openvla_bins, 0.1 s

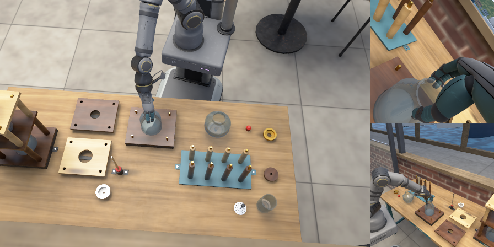R -143 -39 1202, -4 45 89, 11 89 -45, 46, tips 13 8 105, 18 66 105, 3 67 105. Base. Camera 1206, 3 -44 -90

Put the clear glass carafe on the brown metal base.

128 129 129 128 128 128 97 128 128 128 128 128 128 128 128 128 128 128 128
